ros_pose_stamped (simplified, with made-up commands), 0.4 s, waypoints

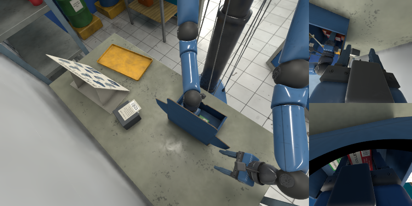R 492 59 15, 0 0 -100, -8 -100 0, 65. L 640 276 158, 7 -64 -77, 99 13 -3, 56. Base. Camera 779 145 820, -29 -33 -90, -56 82 -13
right_pose: {position: {x: 0.4923, y: 0.0586, z: 0.0149}, orientation: {x: -0.999, y: 0.039, z: -0.002, w: 0.000}}
right_gripper: {position: 0.0650}
left_pose: {position: {x: 0.6398, y: 0.2756, z: 0.1580}, orientation: {x: 0.616, y: 0.711, z: -0.233, w: 0.248}}
left_gripper: {position: 0.0565}
base: {forward: 0.0000, left: 0.0000, turn_left: 0.000}

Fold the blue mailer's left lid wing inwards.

right_pose: {position: {x: 0.4913, y: 0.0586, z: 0.0077}, orientation: {x: -0.999, y: 0.038, z: -0.001, w: 0.001}}
right_gripper: {position: 0.0648}
left_pose: {position: {x: 0.6087, y: 0.2702, z: 0.1558}, orientation: {x: 0.629, y: 0.680, z: -0.266, w: 0.266}}
base: {forward: 0.0001, left: 0.0001, turn_left: 0.000}
